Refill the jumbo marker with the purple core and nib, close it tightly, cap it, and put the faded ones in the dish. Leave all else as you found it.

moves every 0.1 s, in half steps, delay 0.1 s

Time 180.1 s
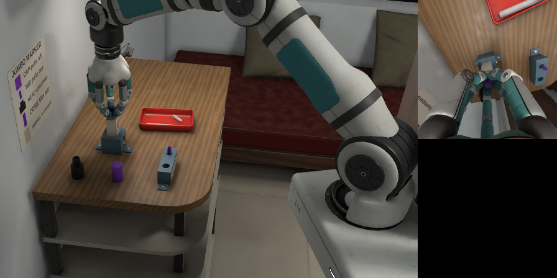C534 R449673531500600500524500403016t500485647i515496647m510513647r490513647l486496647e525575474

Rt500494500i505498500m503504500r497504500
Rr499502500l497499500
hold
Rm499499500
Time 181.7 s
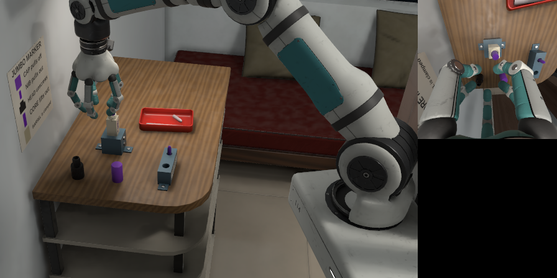C534 R441668517500600500552500414047t500468646i530490646m519526647r481526646l470490646e523573467

R462558427498450501500
R465556432498454501500
R474544448501462502500
R484530463501474502500
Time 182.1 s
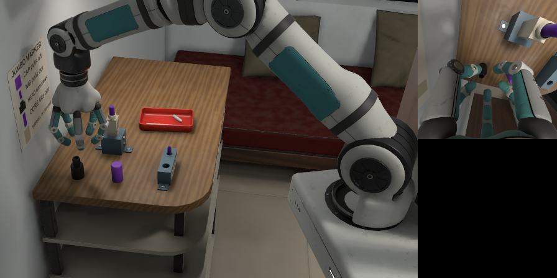C534 R433680503500600500578500437047t500468646i530490646m519526647r481526646l470490646e517577463

R493514481498488501500
hold
hold
hold
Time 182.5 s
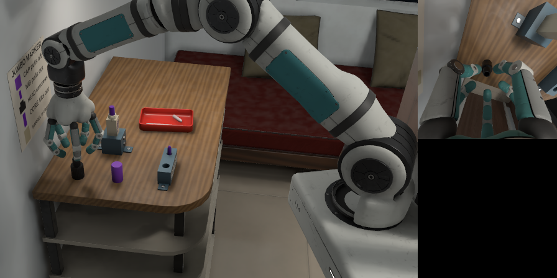C534 R432682501500600499581500441047t500468646i530490646m519526647r481526646l470490646e516578462

R502518499t500501500i499501500m499499500r501499500l501501500
R499538498t500500501
R499550498t500504499i493502498m496494498r504494498l506502498
R500550500501498502500t500501500i499500500m499499500r500499500l501500500
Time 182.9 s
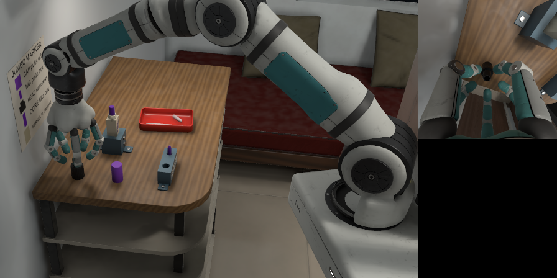C534 R431689501500600499581499441044t500469646i528491646m517524646r483524646l471491646e514581463

R503544501t500502499i498501499m499498499r501498499l502500499
R503530498t500507498i492503497m495493497r505493497l508503497
R503514498t500499500i500500501m500500501r500501500l499500500
R502502499t500504499i494502498m496495498r504496498l505502498
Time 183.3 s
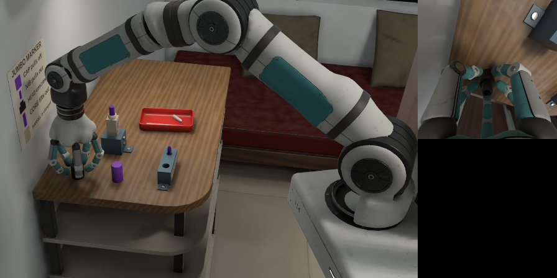C534 R431697501500600500582500442033t500474645i523493645m514519645r486519644l476492644e512584464

Rt500497502i505498502m503504502r497504503l496499503
Rt500501501i500500501m500500501r499500502l499500502
Rt500502501i499500502m499499502r500499502l501500502
Rt500504501r502497501l504501501
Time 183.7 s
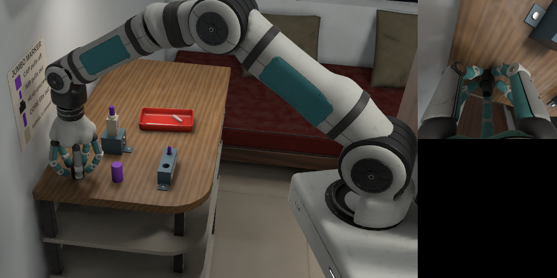C534 R431697501500600500581500442035t500474646i524492646m515520646r484521647l474492646e512584464

Rt500504500i496501500m497496500r503496500l505501500
Rt500505500i495502500m497495500r504496500l505502500
Rt500506500i495502500m497495500r504495500l506502500
Rt500500499i498501500m500499500r502497500l501500500
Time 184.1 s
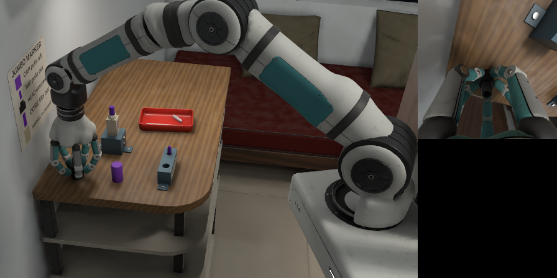C534 R431697501500600500581500442027t500478647i520493647m512517648r487517648l479493648e512584464

Rt500506497i492503496m494492495r505493495l509502495
Rt500511494i485505491m489486490r510486490l516505491
Rt500516492i479507487m486482486r513482487l521507487
Rr512483488
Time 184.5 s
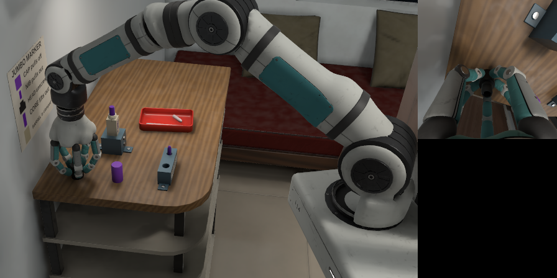C534 R431697501500600500581500442024t500479646i519494646m512515646r488516646l480494647e512584464

Ri481506488m487483488r513484488
hold
hold
R502476499
R503454501
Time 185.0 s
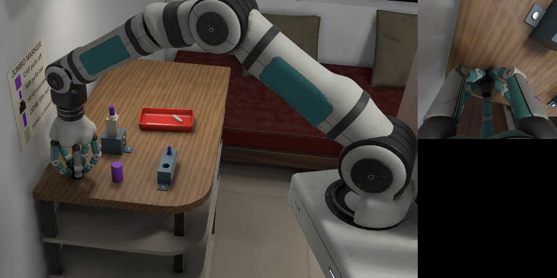C534 R431697501500600500581500442024t500479646i518494646m512515646r488516646l480494646e513583464

R507442507500502500500
R513440518500504500500
R523426533500508500500
R531416549500510500500
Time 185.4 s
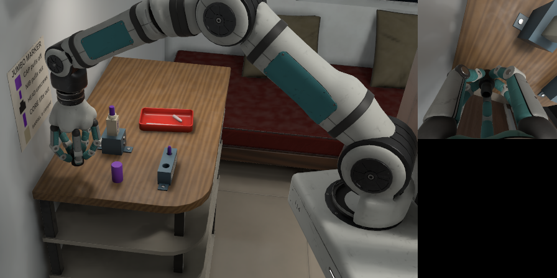C534 R433684504499600500580500440024t500479646i518494646m512515646r488516646l480494646e518577464

R537416559500512500500
R540422564501514497500m487484488l521505488
R546436573501516497500
R546454577500516500500
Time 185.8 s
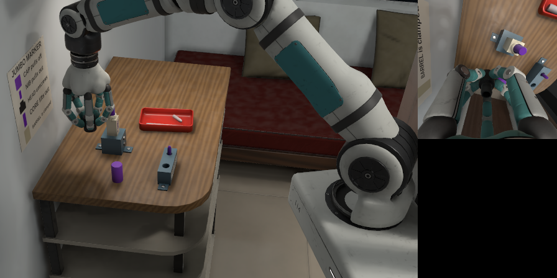C534 R441667517500600500574500433024t500479646i518494646m512515646r488516646l480494646e525572468

R542474568500512500500
R532490548500510500500
R518498524
R507498507
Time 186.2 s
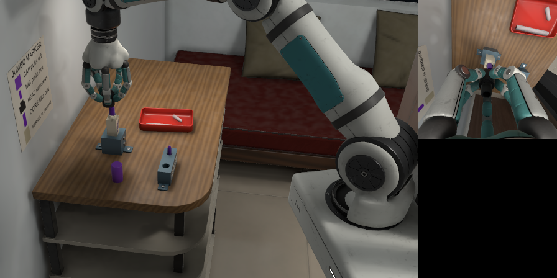C534 R449662531500600499567500426024t500479646i518494646m512515646r488516646l480494646e528572472

hold
hold
R503508498
R503518498m486485489
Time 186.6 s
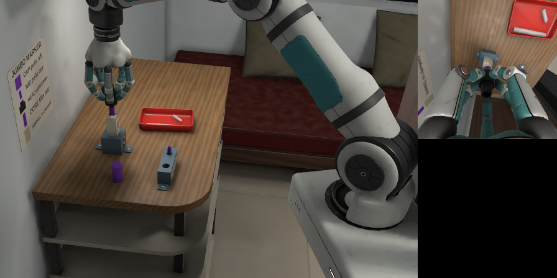C534 R449663531500600500567500426024t500479646i518494646m512515646r488516646l480494646e528572472

R503526498
R503528498
R502522499
R502514499
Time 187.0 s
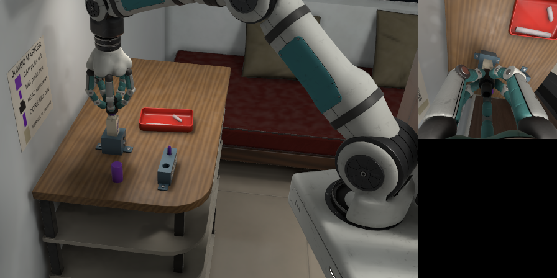C534 R449669531500600500567500426024t500479646i518494646m511516646r488516646l480494646e527574473

R502510496
R502510496
hold
R502500499
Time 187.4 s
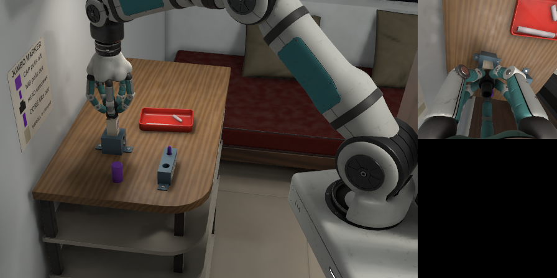C534 R449671531500600500567500426024t500479646i519494646m511516646r488516646l480494646e526574473

hold
hold
R502500499500532500500
R501500497500564500500
R502500496500586500500
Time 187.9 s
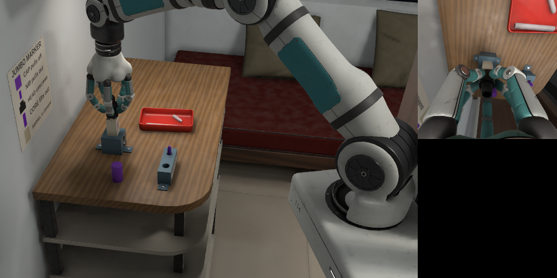C534 R449671531500600500549500413024t500479646i519494646m511516646r488516646l480494646e526574473

R501500497500596500500
R501500497500600500500
R501500497500602500500
R501500497500602500500
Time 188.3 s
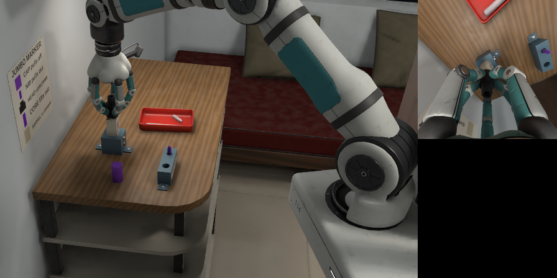C534 R449671531500600500477500403024t500479646i519494646m511516646r488516646l480494646e526574473

R501500497500602500500
R502500499500602500500
R502500499500602500500
R502500499500602500500
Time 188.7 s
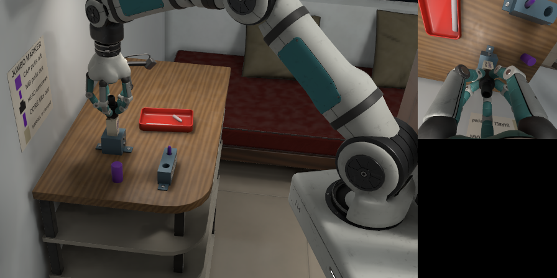C534 R449671531500600500416500445024t500479646i519494646m511516646r488516646l480494646e526574473

R502500499500602500500
R502500499500602500500
R502500499498602501500
R502500499498602501500
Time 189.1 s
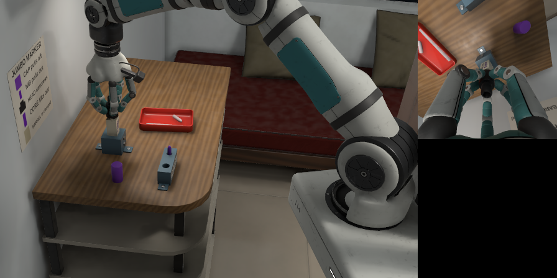C534 R449671531500600500402500518024t500479646i518494646m511516646r488516646l480494646e526575473

R502500499500604500500
R502500499500604500500
R502500499500602500500
R502500499500602500500
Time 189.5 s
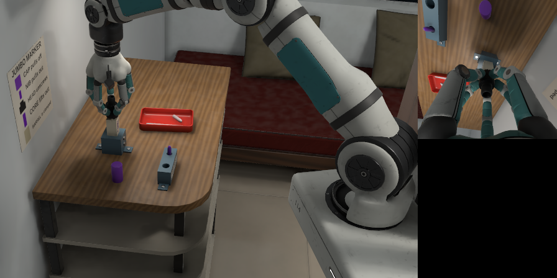C534 R449671531500600500442500581024t500479646i518494646m511516646r488516646l480494646e526575473

R502500499501602502500
R503500498501602502500
R503500498500602500500t500515492i482506490l521504488
R502500499500602500500
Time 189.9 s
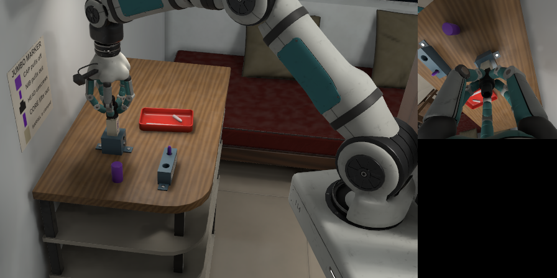C534 R449671531500600500514500599024t500479646i518494646m511516646r488516646l480494646e526575473

R503500498501602502500
R503500498501602502500
R503500498498602501500
R503500498498602501500
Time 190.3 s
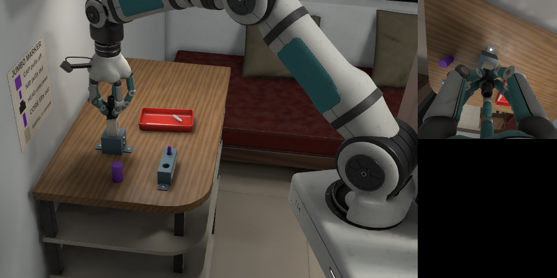C534 R449672531500600500579500562024t500479646i519494646m511516647r488516646l480494646e526575473

R503500498500602500500
R503500498500602500500
R503500498500600500500
R503500498500590500500
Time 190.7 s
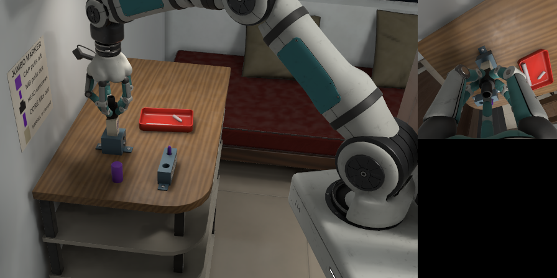C534 R449672531500600500600500490024t500479646i519494646m511516647r488516646l480494646e526575473

R502500496500574500500
R503500498500544500500
hold
hold
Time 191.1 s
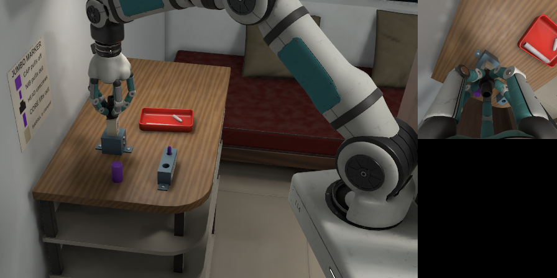C534 R449672531500600500590500457024t500479646i519494646m511516647r488516646l480494646e526575473

hold
Rt500508496i490503495m493491495r507491495l511502495
Rt500501500i499500500m500499500r500499500l501500500
Rt500499500i501500500m500501500r500501500l499500500
R502500499m500501500r500501500
Rt500499499i500500499r500500499l500500499
Ri501500499m500501499r500501499l499499499
Rt500495500i505498500m503504499r497504499l496498500
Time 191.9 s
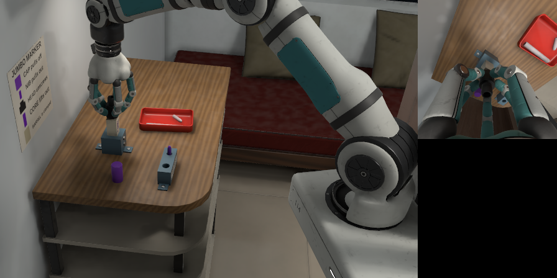C534 R449672531500600500590500457029t500477646i521493646m513518647r487518647l478493646e526575473

Ri506498500m504505499r496505500l495498500
Ri504499501l497499501
R503496498t500499500m501502500r499501500
R503496498500484500500
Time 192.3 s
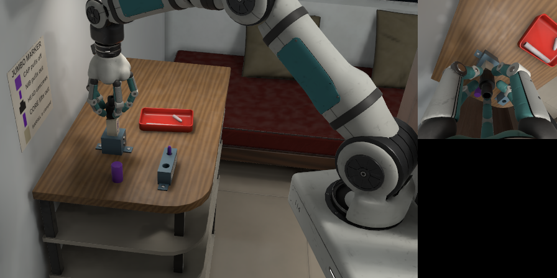C534 R449672531500600500590500457039t500472646i526492647m516522646r484522646l474492647e526575473

R502496499500454500500t500501500
R502498499501426502500
R502498499501408502500
R503496498500400500500
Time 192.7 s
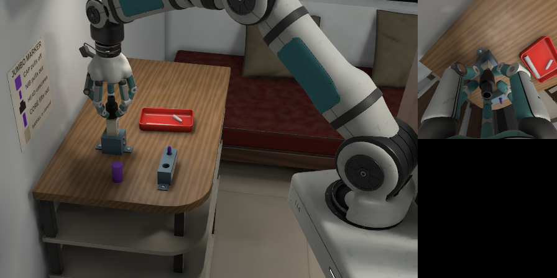C534 R449672531500600500600500506038t500473646i526492647m516522646r484522646l474492647e526574473

R502496499500398500500
R502498499500398500500
R502498499500398500500
R502498496500398500500
